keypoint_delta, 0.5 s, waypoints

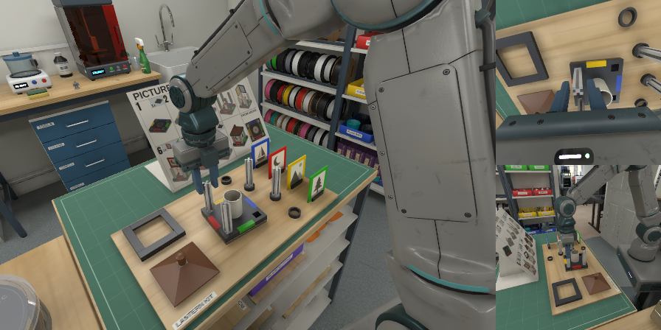R -105 380 468, 0 100 0, 81 0 58, 28. Camera 492, -1 57 82, 100 2 0

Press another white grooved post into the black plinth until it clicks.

R551432519496500495503500506
